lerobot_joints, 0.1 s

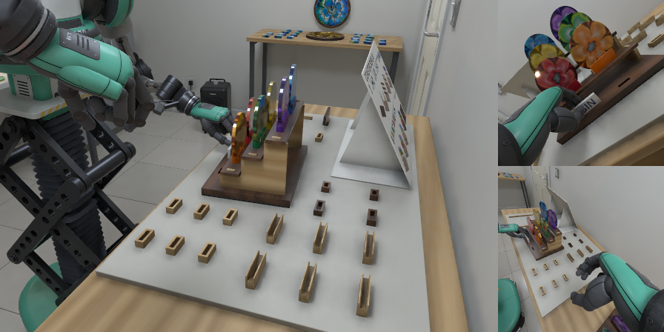R joints 87 68 -62 62 117 -91 -30, 505 -428 317, -24 31 -92, 82 58 -1, 32, tips 15 23 125, 24 71 125, 6 70 125, -10 40 66, -21 39 60. L joints -1 27 -34 123 -25 -56 49, 452 103 43, 42 0 -91, -91 4 -41, 0, tips 20 -63 114, 21 -79 126, 4 -76 126, -10 -40 66, -22 -39 59. Torso joints 287. Base. Camera 825 -826 501, -28 84 -46, 95 32 1
{"right_j1.pos": 86.9, "right_j2.pos": 68.3, "right_j3.pos": -61.9, "right_j4.pos": 62.1, "right_j5.pos": 116.8, "right_j6.pos": -91.0, "right_j7.pos": -29.8, "right_grip.pos": 34, "right_thumb_x.pos": 15.1, "right_thumb_y.pos": 22.9, "right_thumb_z.pos": 124.6, "right_index_x.pos": 23.7, "right_index_y.pos": 70.7, "right_index_z.pos": 125.2, "right_middle_x.pos": 6.4, "right_middle_y.pos": 70.0, "right_middle_z.pos": 125.3, "right_ring_x.pos": -9.8, "right_ring_y.pos": 40.1, "right_ring_z.pos": 65.8, "right_little_x.pos": -21.1, "right_little_y.pos": 38.7, "right_little_z.pos": 59.7, "left_j1.pos": -1.3, "left_j2.pos": 26.7, "left_j3.pos": -33.9, "left_j4.pos": 123.0, "left_j5.pos": -25.1, "left_j6.pos": -56.3, "left_j7.pos": 49.2, "left_grip.pos": 0, "left_thumb_x.pos": 20.4, "left_thumb_y.pos": -62.7, "left_thumb_z.pos": 113.5, "left_index_x.pos": 21.2, "left_index_y.pos": -78.9, "left_index_z.pos": 125.9, "left_middle_x.pos": 3.8, "left_middle_y.pos": -76.3, "left_middle_z.pos": 125.9, "left_ring_x.pos": -9.7, "left_ring_y.pos": -40.5, "left_ring_z.pos": 66.1, "left_little_x.pos": -21.7, "left_little_y.pos": -38.9, "left_little_z.pos": 59.3, "t1.pos": 287.0, "forward.pos": 0.0, "left.pos": 0.0, "turn_left.pos": 0.0}

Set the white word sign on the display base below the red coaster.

{"right_j1.pos": 86.9, "right_j2.pos": 68.3, "right_j3.pos": -61.9, "right_j4.pos": 62.1, "right_j5.pos": 116.8, "right_j6.pos": -91.0, "right_j7.pos": -29.8, "right_grip.pos": 34, "right_thumb_x.pos": 14.9, "right_thumb_y.pos": 22.5, "right_thumb_z.pos": 124.4, "right_index_x.pos": 23.6, "right_index_y.pos": 71.3, "right_index_z.pos": 125.5, "right_middle_x.pos": 6.4, "right_middle_y.pos": 70.0, "right_middle_z.pos": 125.3, "right_ring_x.pos": -9.9, "right_ring_y.pos": 40.3, "right_ring_z.pos": 65.4, "right_little_x.pos": -20.8, "right_little_y.pos": 38.6, "right_little_z.pos": 59.8, "left_j1.pos": -1.3, "left_j2.pos": 26.8, "left_j3.pos": -33.9, "left_j4.pos": 123.0, "left_j5.pos": -25.1, "left_j6.pos": -56.3, "left_j7.pos": 49.3, "left_grip.pos": 2, "left_thumb_x.pos": 18.4, "left_thumb_y.pos": -52.7, "left_thumb_z.pos": 119.5, "left_index_x.pos": 21.2, "left_index_y.pos": -80.8, "left_index_z.pos": 125.9, "left_middle_x.pos": 3.8, "left_middle_y.pos": -78.3, "left_middle_z.pos": 125.9, "left_ring_x.pos": -9.8, "left_ring_y.pos": -40.6, "left_ring_z.pos": 65.7, "left_little_x.pos": -21.5, "left_little_y.pos": -38.9, "left_little_z.pos": 59.3, "t1.pos": 287.0, "forward.pos": 0.1, "left.pos": 0.0, "turn_left.pos": 0.0}
